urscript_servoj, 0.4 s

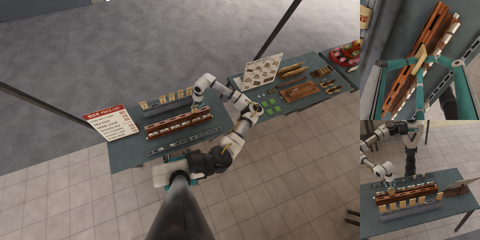R joints 72 57 -72 102 -99 94 35, 487 -247 214, 0 0 -100, -99 -14 0, 16, tips 0 -13 200, 14 7 200, -14 7 200. Torso joints 480. Base. Camera 32 -21 1159, 35 -7 -93, -20 -98 0
servoj([1.2571, 0.9968, -1.2604, 1.7754, -1.7322, 1.6463, 0.6102])
rq_move(231)
set_thumb([0.000, -0.013, 0.200])
set_index([0.014, 0.007, 0.200])
set_middle([-0.014, 0.007, 0.200])
set_torso([0.480])
set_base([0.000, 0.000, 0.0000])

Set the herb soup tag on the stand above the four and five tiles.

servoj([1.2468, 0.9900, -1.2652, 1.7562, -1.7418, 1.6321, 0.5890])
rq_move(237)
set_thumb([0.000, -0.009, 0.200])
set_index([0.014, 0.005, 0.200])
set_middle([-0.013, 0.005, 0.199])
set_base([0.000, 0.000, 0.0001])
